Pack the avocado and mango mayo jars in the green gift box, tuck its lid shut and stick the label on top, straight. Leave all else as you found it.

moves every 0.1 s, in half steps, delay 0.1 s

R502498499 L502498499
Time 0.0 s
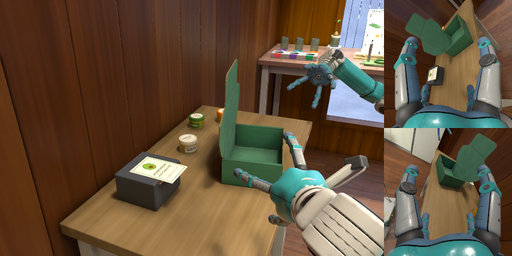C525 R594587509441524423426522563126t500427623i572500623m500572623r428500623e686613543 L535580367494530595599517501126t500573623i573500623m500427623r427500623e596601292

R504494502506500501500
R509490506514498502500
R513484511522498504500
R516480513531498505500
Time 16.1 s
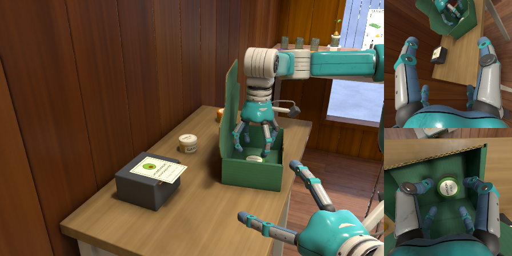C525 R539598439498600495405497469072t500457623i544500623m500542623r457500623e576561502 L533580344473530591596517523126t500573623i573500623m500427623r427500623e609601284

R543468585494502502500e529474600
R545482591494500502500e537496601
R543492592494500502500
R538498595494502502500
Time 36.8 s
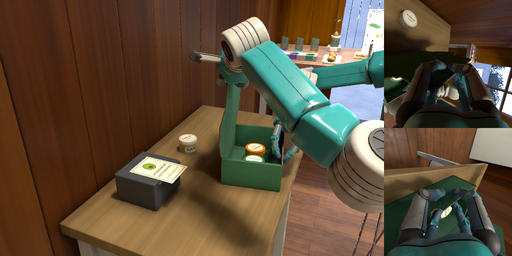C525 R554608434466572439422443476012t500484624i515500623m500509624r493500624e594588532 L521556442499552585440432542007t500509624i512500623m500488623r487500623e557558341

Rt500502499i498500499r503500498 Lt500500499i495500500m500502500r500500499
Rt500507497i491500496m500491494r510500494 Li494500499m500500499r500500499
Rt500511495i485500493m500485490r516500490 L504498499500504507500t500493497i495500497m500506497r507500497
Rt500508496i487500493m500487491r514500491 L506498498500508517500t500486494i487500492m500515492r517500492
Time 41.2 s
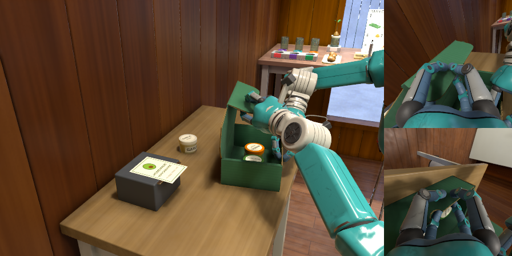C525 R554608434466572439422443476013t500485621i515500622m500511623r490500623e595588532 L533572439466505594580450532011t500511623i511500621m500486623r487500623e567592322

Rt500488501i513500501r482500500 L503482500498498462500t500525498i521500501m500485500r485500500
L504478502498498462500t500520498i510500501m500492500e486470505
R501494502 L503478500498498462500t500512498
R503480508r499500500 L500476500498498462500t500500501
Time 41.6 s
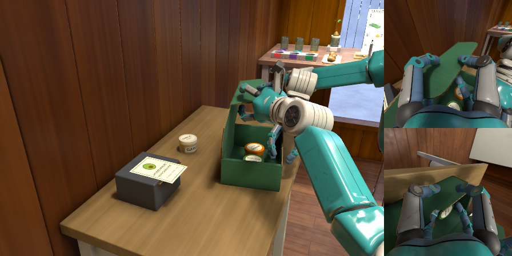C525 R554608434466572439422443476044t500471623i529500623m500528623r471500623e595588532 L533569439467515593565432534051t500536621i531500622m500471623r472500623e566588323

R506462518 L500476500497498465500t500492502
R506450533498502501500 L498478501497498465500t500490502
R502446548 L497480502498496462500
R497448566495504503500 L497478500497496465500
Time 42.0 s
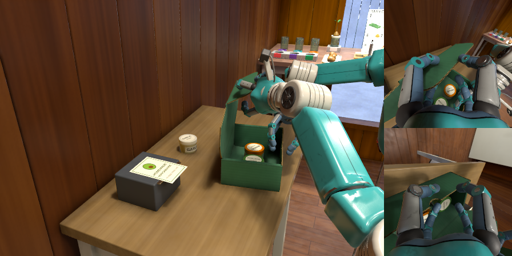C525 R555600439465571439422442477046t500471623i530500623m500530623r470500623e597583538 L533565439472526592541416536048t500532623i530500623m500470623r470500623e562581326

R491452580495506506500 L500476493498496470500
R488452587495506506500 L511476475499498481500
R488452587495506506500 L523474457
R484452585493506507500 L528474443498502501500
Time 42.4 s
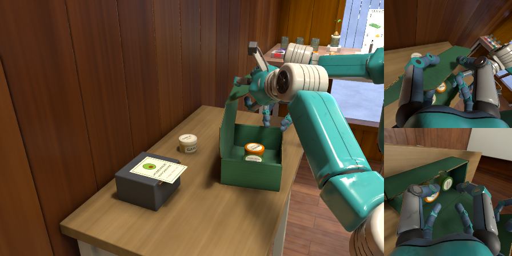C525 R552590457460568438423439482046t500471623i530500623m500530623r470500623e609577550 L534561435476532591524411538046t500530623i530500623m500470623r470500623e563577323

R481454584493506507500 L527476442495504506500
R475456586495506506500 L517484448490510514500
R469458584495506506500 L506494457486518522500
R461464579495508506500 L495504462481520526500
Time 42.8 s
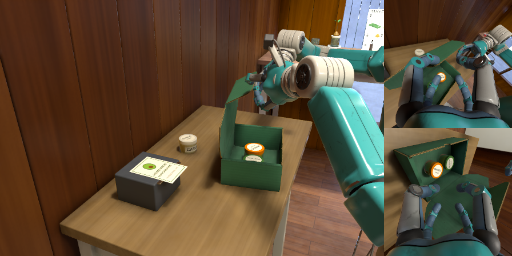C525 R547580475454563437426434489046t500471623i530500623m500530623r470500623e620573557 L538557424478535591532415541046t500530623i530500623m500470623r470500623e566574314

R457468574495508506500 L487510465480520527500
R461476559496506505500 L480516465481520526500
R468484542496504505500e504496502 L473522465481520526500
R482492520 L462528468481520528500
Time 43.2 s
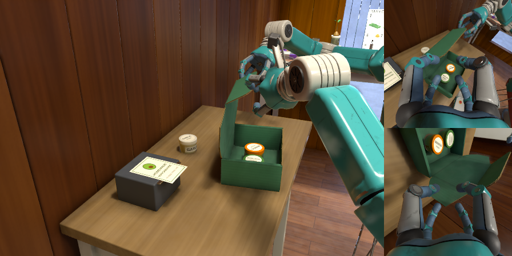C525 R539575490449558437428431494046t500471623i530500623m500530623r470500623e622572558 L535560416484544588554429546046t500530623i530500623m500470623r470500623e568573311

L455530471481520528500
L443534472481520526500
L435534475481520526500
L442530480485516520500
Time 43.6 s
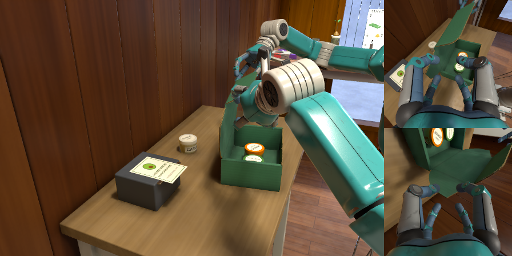C525 R537574491448557437429430495046t500471623i530500623m500530623r470500623e622572558 L524568409487553583572448545046t500530623i530500623m500470623r470500623e567574313

L455522485489512515500
R503496500 L477510492494506509500
hold
hold
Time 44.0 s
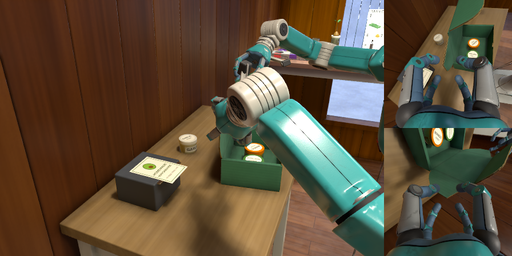C525 R537574491448557437429430495046t500471623i530500623m500530623r470500623e622572559 L516573407488558581580458542046t500530623i530500623m500470623r470500623e565574315

hold
R490506493501498502500t500503500i496500500m500496500r504500500 L494508509500498503500t500497500i496500500m500504500r503500500
R480514485501496502500i495500500m500495500 L488520518t500496500r504500500
R479518481t500504500m500495500r504500500 L487524524t500496500i496500500m500505500r504500500
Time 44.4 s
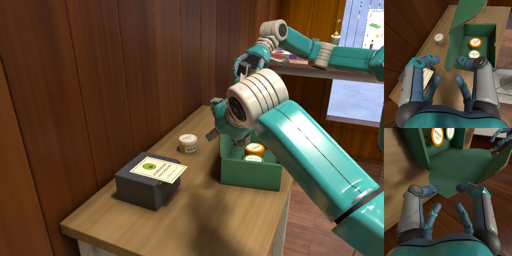C525 R535576490449557436429430494041t500473623i527500623m500527623r472500623e620573557 L514575409487558580580459543041t500528623i527500623m500473623r472500623e565575317

R482516481t500504500i495500500m500495500r504500500 L493520525t500496500i496500500m500505500r504500500
R486512480i495500500m500495500r504500500 L497514524t500496500i496500500m500505500r504500500
R488510484t500504500i495500500m500495500r504500500 L499510520t500496500i496500500m500505500r504500500
R496506491t500504501i495500500m500495500r505500500 L501506512t500496500i496500500m500505500r504500500
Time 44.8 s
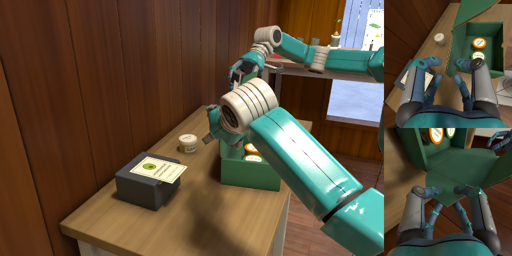C525 R531580486449557436429430494032t500477623i522500623m500522623r477500623e616576555 L513579414487558580580459543031t500523623i523500623m500478623r477500623e564577321

R500500497i495500500m500495500 Lt500496500i496500500m500505500r504500500
Rt500504500i495500500m500495500r505500500 L503496500t500496500i496500500m500505500r504500500
Rt500505500i495500500m500495500r505500500 Lt500496500i495500500m500505500r504500500
Rt500505500i495500500m500495500r505500500 Lt500496500i495500500m500505500r504500500
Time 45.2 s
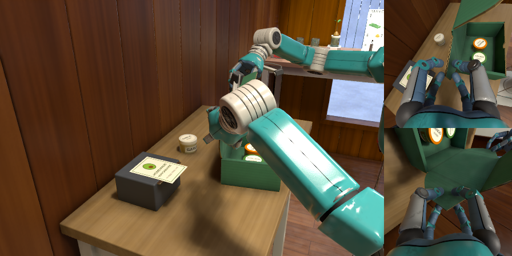C525 R531580485449557436429430494023t500481623i517500623m500517623r481500623e616576555 L513579414487558580580459543022t500518623i519500623m500483623r480500623e564577321

Rt500505500i494500500m500495500r505500500 Lt500496500i495500500m500505500r505500500
Rt500505500i494500500m500494500r505500500 Lt500496500i495500500m500505500r505500500
Rt500505500i494500499m500494500r505500500 Lt500496500i495500500m500505500r505500500
Rt500505500i493500499m500494500r505500500 Lt500496500i495500500m500505500r505500500
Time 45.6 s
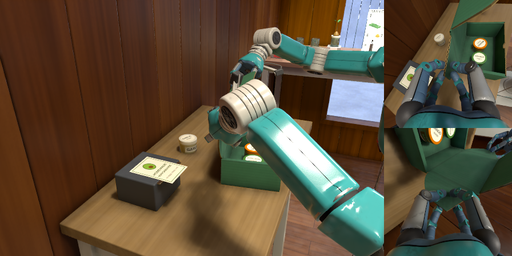C525 R531580485449557436429430494010t500488623i512500624m500511624r487500623e616576555 L513579414487558580580459543011t500513623i513500623m500489624r486500623e564577321

Rt500505500i498500499m500494499r505500500 Lt500496500i495500500m500506500r505500500
Rt500501500m500499499r506500500 Lt500496500i495500500m500504499r505500500
Rt500505497i491500495m500491495r507500496 L503498500500498500500t500499500i498500500m500503499r501500500
R506498498498508497500t500512492i481500489m500481488r516500489 L507498500502492496500t500493496i489500493m500513492r511500493
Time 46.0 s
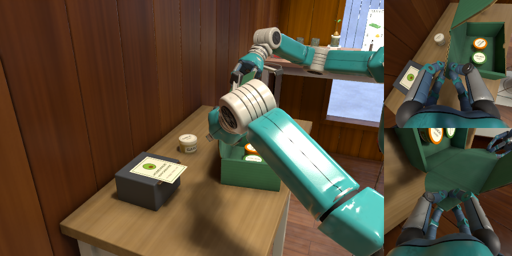C525 R531580486449557436429430494007t500490624i511500624m500510624r490500624e616576555 L513579414486558580580459543006t500510624i510500624m500490624r489500624e564577321

R511498495494516495500t500518488i472500481m500473481r524500482 L513498501503484493500t500487491i479500486m500523485r521500486
R517498493493522493500t500518488i471500479m500472479r525500481 L519498499505476489500t500482488i474500480m500528479r527500480
R520498491489528491500m500473480r523500483 L523496498505472487500t500484489
R521498488487532489500 L524496500507470485500i476500482
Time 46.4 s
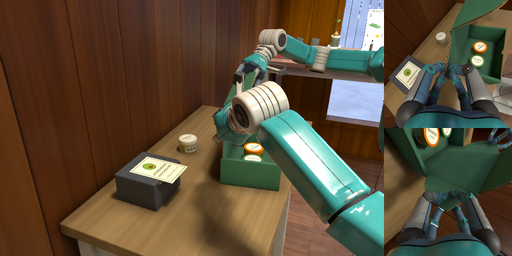C525 R533580484442557441426434509001t500492622i510500623m500507623r492500622e618575556 L516580414478557579569452554002t500508622i508500622m500493623r491500623e565577317

R520498486487532489500 L524496503507468485500i477500483
R518498484489532491500 L525496507507468485500r524500482
R518498480487532492500 L524494510507468485500
R517498478486532490500 L524496513510468486500
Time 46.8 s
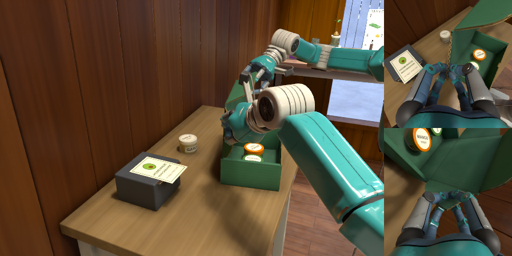C525 R536580482434556450426440529001t500492622i508500623m500507623r493500622e620573557 L519580415468557576552444564002t500508622i507500622m500493623r492500622e567576314

R514498478486530490500 L522496514510468486500
R511500475484530492500 L522496517510468486500
R509500471484530492500 L521498519510468486500
R506500471483530493500 L521498522512468486500
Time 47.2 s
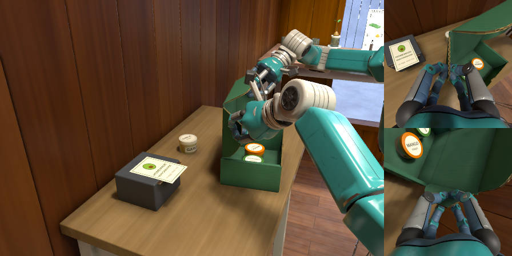C525 R538580479427555460432448552001t500492622i509500623m500507623r492500622e617574556 L523579417455556570529436571002t500509622i507500622m500493623r492500622e566576315

R505500469484530494500 L517498524514470485500i478500484r523500483
R502502469482530496500i473500480m501475481r522500484 L516498526514470485500
R500500468481528494500 L514498527515470487500i479500485
R500502468479526495500 L512500528517472486500
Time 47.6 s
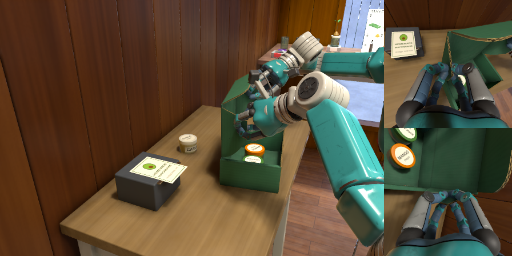C525 R539580474420555475448459575003t500491623i510500624m500507623r492500621e608578549 L526579421442555560503427569005t500510623i507500622m500492623r490500623e563579322

R497502468479526495500i472500479m501475482r522500485 L512500528517474486500
R494502467479526495500t500519487m500474480r523500483 L511500529517474486500i477500483r526500481
R492502469478524496500 L508500529520474486500
R495502472480518497500 L507502527520482486500
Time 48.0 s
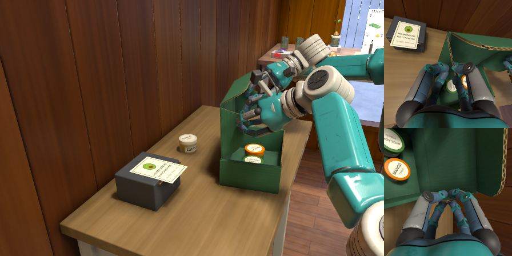C525 R538580471417554487466469589004t500489623i511500625m500506622r492500621e599581541 L526579424433554551483422561008t500513624i506500621m500492622r489500624e561581331

R496504473483508497500 L507502524517490490500
R497504482492494499500 L508502514513504494500
R500504490497482500500e517502517 L507502507508518497500
R505504497503472500500 L506502498503528500500
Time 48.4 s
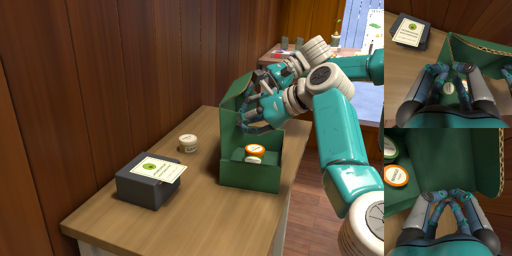C525 R538580470416554489469470590004t500489623i511500625m500506622r491500621e598581540 L526579424432554549481422560009t500514624i506500621m500492622r489500624e561581333

R507504503508464501500 L507502495500534503500
R506502505511462502500 L503502493496536505500
R506502508511464502500 L501500492495538506500
R504502512512464504500 L499500491493538507500
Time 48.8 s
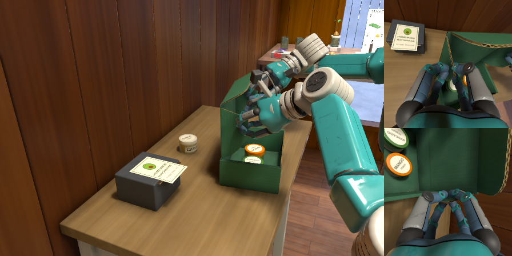C525 R539580473419554477451460578003t500490623i510500624m500507622r492500621e606579547 L526579421440555558499427568005t500511623i507500621m500492622r490500623e563579324

R502500513512464504500 L496500491493536507500
R501500512510470503500 L497498492496530508500
R500500507507478503500 L499498496497522507500
L502498499498514504500
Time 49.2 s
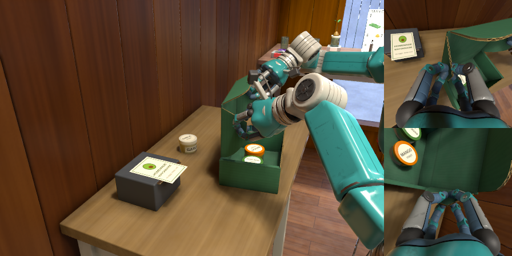C525 R539580476423555467439452563002t500491622i509500623m500507622r492500621e613576553 L525579419448555566515431570004t500510623i507500621m500493623r490500623e565578318

hold
R500500497499496498500
hold
hold
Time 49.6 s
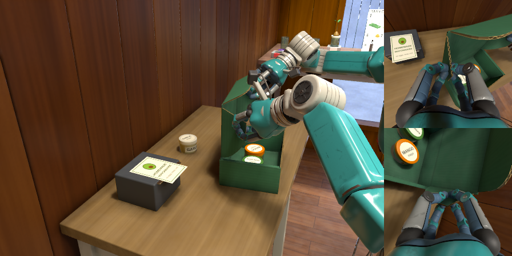C525 R539580476424555466438452562002t500491622i509500623m500507622r492500621e613576553 L525579418449555566517431571004t500510623i507500621m500493623r490500623e565577317

R500500500500494500500t500513492i479500486m500480486r518500488 L502498503498508501500t500486491i482500488m500521486r519500487
R500498503503490500500t500505498i492500496m500493496r507500497 L501498502498512504500t500495497i494500496m500507496r507500496
R498498504506486501500t500499500i501500500m500501500r499500500 L498498501498516504500t500501500i501500500m500499500r499500500
R499498506504486502500t500498500i502500500m500502500r498500500 L496498498498516504500t500502500i502500500m500498500r498500500
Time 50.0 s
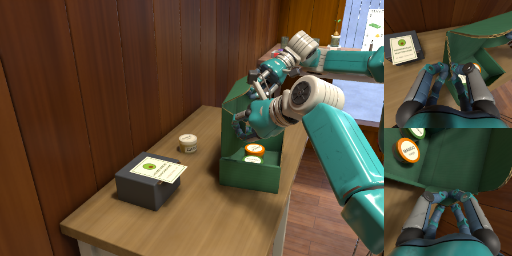C525 R539580477425555463435450557004t500490623i510500624m500507623r492500621e615576554 L524579418452555568523433570005t500511623i508500621m500492623r489500623e566577316

R497500507504488502500t500497500i503500500m500503500r496500500 L497498495496514505500t500503500i503500500m500496500r497500500
R499498508506488501500t500496500i504500500m500504500r495500500 L497498492496512505500t500504500i504500500m500495500r496500500
R507492510506490501500t500486500i515500499m500516500r484500501 L502492489497508502500t500512500i515500501m500484500r486500500
R516486513t500479500i523500499m500526500r477500502 L509486481498506501500t500519500i527500501m500477500r477500499
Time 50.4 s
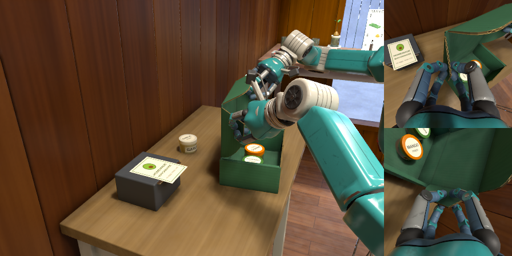C525 R539580478428556459431448550015t500484623i515500623m500513622r486500621e617574556 L524579417456556571530435570017t500517623i513500622m500486623r485500623e566576314

R526482516501498502500t500475500i526500499m500529500r472500502e526480516 L514480475498504501500t500525500i529500501m500473500r474500500
R527478520500498500500t500480500i521500500m500522501r479500501e534472520 L512480469t500519500i522500501m500478500r479500500
R518482529495496493500e534478517 L502482464500502493500
R508486536490496485500t500495500e533480516 L490486465502504482500
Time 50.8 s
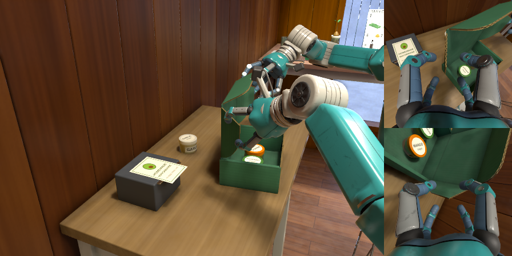C525 R544576483430556457429449549068t500459623i540500623m500540623r460500623e624569560 L525575410459557571531435569067t500541623i540500623m500460623r459500623e569573309

R496490525484494477500e512490506 L483490480503506473500t500502500m500497500r498500500
R487488509480492472500i501500500e487500495 L484490499504508468500
R483490500479492471500e467510484 L484490509505508462500
R480490499479492471500 L483490510505508462500
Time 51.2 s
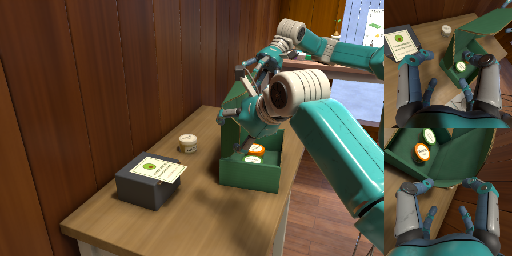C525 R542575486444562445419471551071t500457623i543500623m500542623r458500623e622569559 L522574409477562575518427566072t500543623i542500623m500457623r458500623e567572312

R482490498479492471500 L484490509505508465500
R483490500478492469500 L485490510505508465500
R483490500478492469500 L485490510503508463500
R483490500479492471500 L484492509503508463500
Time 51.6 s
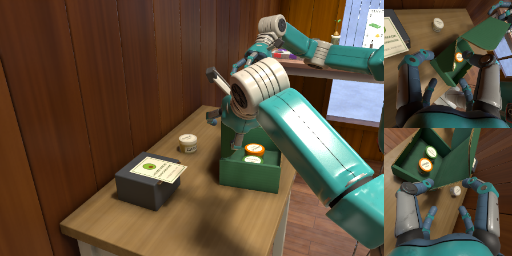C525 R538573486462563432412498548071t500457623i543500623m500542623r458500623e614571555 L519572411499563578501422563072t500543623i542500623m500457623r458500623e563571321

R482490498479494471500 L484492509505506465500
R484490499480494472500 L486492508505506465500
R487492499484494477500 L489492508504506470500
R490494500487496482500 L492494506502504479500
